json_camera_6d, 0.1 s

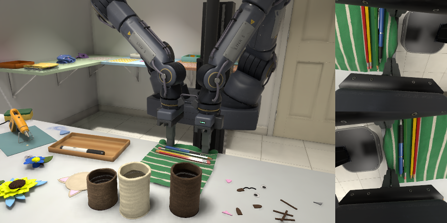R 10 100 812, -1 95 31, -40 28 -87, 2. L 118 116 768, -1 95 31, 40 -28 87, 2. Base. Camera 1105, 1 -95 -32
{"right": {"position": [0.010, 0.100, 0.812], "rotation": [0.917, 0.136, -0.375, -0.399, 0.279, -0.874], "gripper": 0.002}, "left": {"position": [0.118, 0.116, 0.768], "rotation": [-0.916, -0.138, 0.377, 0.402, -0.281, 0.872], "gripper": 0.002}, "base": [0.000, 0.000, 0.000]}

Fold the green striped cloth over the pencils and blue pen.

{"right": {"position": [0.009, 0.102, 0.814], "rotation": [0.917, 0.138, -0.375, -0.399, 0.284, -0.872], "gripper": 0.001}, "left": {"position": [0.119, 0.118, 0.770], "rotation": [-0.916, -0.137, 0.377, 0.401, -0.287, 0.870], "gripper": 0.000}, "base": [0.000, 0.000, 0.000]}
